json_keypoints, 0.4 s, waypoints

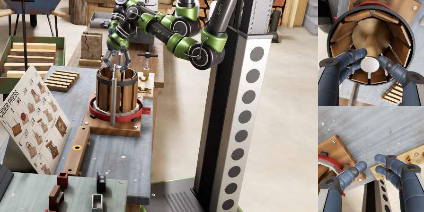R 301 -409 202, 0 0 -100, -68 -74 0, 14, tips 0 -16 145, 12 15 147, -12 15 147. L 365 -139 229, -3 -2 -100, 99 -10 -2, 20, tips 0 20 144, 12 -15 145, -12 -21 146. Base. Camera 838 1478 905, -35 -83 -44, -93 35 8
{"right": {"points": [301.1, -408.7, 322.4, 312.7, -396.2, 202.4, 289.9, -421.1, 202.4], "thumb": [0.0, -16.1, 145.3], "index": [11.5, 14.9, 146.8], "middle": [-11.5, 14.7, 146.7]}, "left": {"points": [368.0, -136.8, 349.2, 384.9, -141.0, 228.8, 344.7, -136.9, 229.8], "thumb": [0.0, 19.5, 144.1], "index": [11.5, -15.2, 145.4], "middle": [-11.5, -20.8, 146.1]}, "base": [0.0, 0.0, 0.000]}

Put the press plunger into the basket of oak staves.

{"right": {"points": [301.0, -408.5, 322.3, 312.5, -396.2, 202.3, 289.9, -421.0, 202.3], "thumb": [0.0, -16.2, 145.3], "index": [11.5, 15.0, 146.8], "middle": [-11.5, 14.8, 146.7]}, "left": {"points": [368.5, -137.0, 347.4, 378.7, -140.6, 227.1, 351.8, -137.8, 227.8], "thumb": [0.0, 18.5, 144.1], "index": [11.5, -14.3, 145.3], "middle": [-11.5, -19.8, 146.1]}, "base": [-0.1, 0.1, 0.000]}
